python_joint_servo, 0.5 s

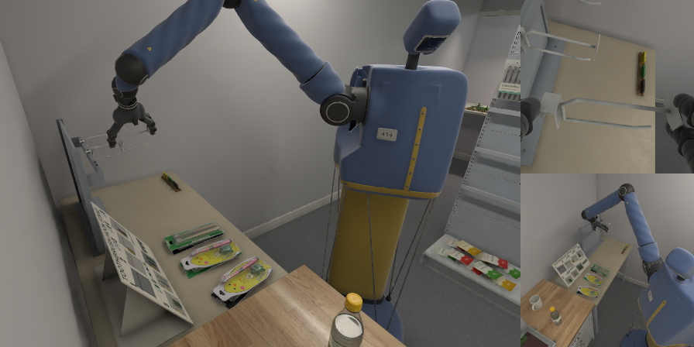R joints -14 138 -37 93 -68 21 -64, 333 -1007 1226, -46 -40 -79, -82 53 20, 136, tips 0 -81 178, 15 79 179, -15 76 179. Torso joints 749. Base. Camera 1246 -245 1582, -87 -23 -43, -26 96 2
arm.servo_j([-0.243, 2.401, -0.641, 1.622, -1.185, 0.367, -1.117])
arm.gripper.move(0.136)
arm.move_thumb(0.000, -0.081, 0.178)
arm.move_index(0.015, 0.079, 0.179)
arm.move_middle(-0.015, 0.076, 0.179)
torso.move(0.749)
base.move(0.000, 0.000, 0.000)

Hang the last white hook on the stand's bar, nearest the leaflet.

arm.servo_j([-0.485, 2.473, -0.508, 1.519, -1.287, 0.254, -1.023])
arm.gripper.move(0.121)
arm.move_thumb(0.000, -0.053, 0.181)
arm.move_index(0.015, 0.056, 0.182)
arm.move_middle(-0.015, 0.057, 0.182)
